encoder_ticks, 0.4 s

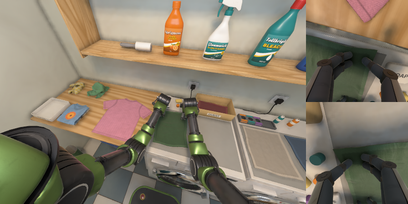R joints -15 31 75 -9 -67 -166, 695 -69 21, 0 1 -100, -100 -3 0, 22, tips 0 -20 146, 12 18 146, -12 20 147. L joints -14 28 80 -16 -71 -157, 680 101 20, 0 0 -100, 99 16 0, 22, tips 0 20 145, 12 -19 147, -12 -17 146. Torso joints 600. Base. Camera 109 21 757, 66 19 -73, 27 -96 0
1874,2396,2902,1944,1291,165,22,0,-20,146,12,18,146,-12,20,147,1889,2361,2958,1869,1245,265,22,0,20,145,12,-19,147,-12,-17,146,600,0,0,2048

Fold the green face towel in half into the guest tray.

1874,2396,2909,1943,1285,164,28,0,-25,146,12,21,147,-12,19,146,1889,2362,2965,1870,1239,263,29,0,26,145,12,-20,146,-12,-23,147,600,0,0,2048
